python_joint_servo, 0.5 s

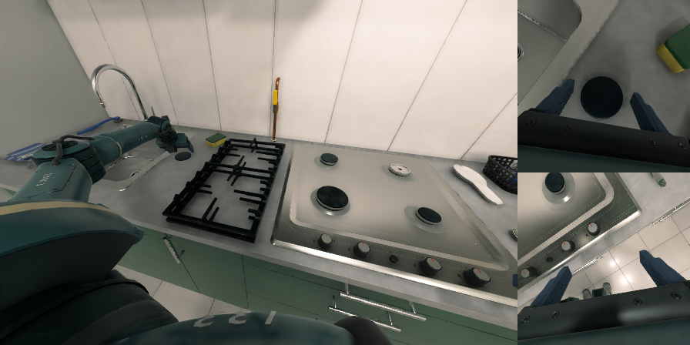R joints 69 84 -53 135 -101 90 57, 382 -328 157, 41 -5 -91, -13 -99 0, 110. L joints 71 68 -77 49 -104 48 18, 553 694 35, 48 32 -81, 54 -84 -2, 91. Torso joints 411. Base. Head 28 38. Camera 105 41 451, 70 37 -62, 47 -88 0
right.servo_j([1.197, 1.459, -0.930, 2.360, -1.769, 1.562, 0.999])
right.gripper.move(0.110)
left.servo_j([1.246, 1.185, -1.350, 0.858, -1.808, 0.836, 0.314])
left.gripper.move(0.091)
torso.move(0.411)
base.move(0.000, 0.000, 0.000)
head.move(0.491, 0.663)

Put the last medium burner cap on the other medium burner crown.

right.servo_j([1.197, 1.458, -0.930, 2.360, -1.769, 1.563, 1.000])
left.servo_j([1.204, 1.174, -1.355, 0.846, -1.799, 0.792, 0.322])
